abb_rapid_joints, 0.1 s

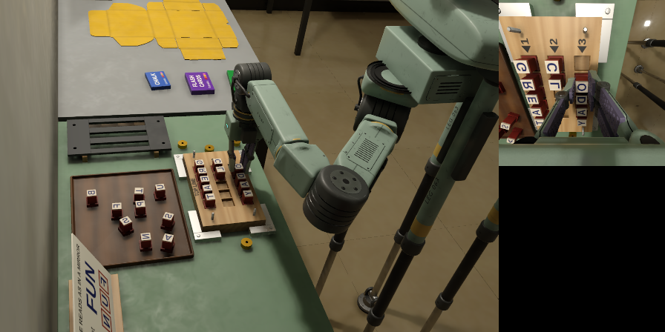R joints -53 92 80 139 81 95 4, 524 -88 65, 0 0 -100, -100 1 0, 20. Torso joints 618. Base. Camera 881 838 879, -30 -71 -63, -95 28 14
MoveAbsJ [-53.3,92.3,80.3,139.5,81.1,94.6,3.8], vmax, fine, tool0;
g_MoveTo 20.0;
Set_torso [618.1];
Set_base [0.0,0.0,0.0];

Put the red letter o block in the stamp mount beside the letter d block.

MoveAbsJ [-53.3,92.0,81.0,139.7,81.9,94.3,3.8], vmax, fine, tool0;
g_MoveTo 12.1;
Set_base [-0.1,-0.1,0.0];
